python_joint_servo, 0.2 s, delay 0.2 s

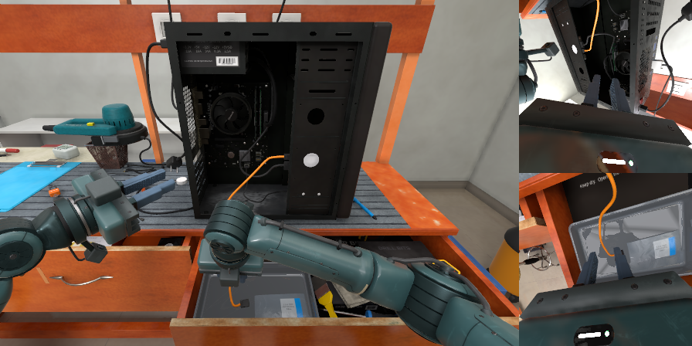R joints 63 6 -71 95 44 -100 -102, 462 57 931, 34 6 -94, 0 -100 -7, 30. L joints 15 37 -1 127 67 -42 -33, 500 177 1138, 76 -65 1, 60 71 37, 20. Torso joints 406. Base. Head 0 29. Camera 120 1 1362, 88 0 -48, 0 -100 0
right.servo_j([1.101, 0.097, -1.235, 1.666, 0.773, -1.740, -1.788])
right.gripper.move(0.030)
left.servo_j([0.260, 0.644, -0.020, 2.224, 1.165, -0.736, -0.573])
left.gripper.move(0.020)
torso.move(0.406)
base.move(0.000, 0.000, 0.000)
head.move(0.001, 0.498)

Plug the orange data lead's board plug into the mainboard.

right.servo_j([1.116, 0.037, -1.268, 1.602, 0.779, -1.766, -1.806])
left.servo_j([0.262, 0.643, -0.021, 2.224, 1.163, -0.738, -0.573])
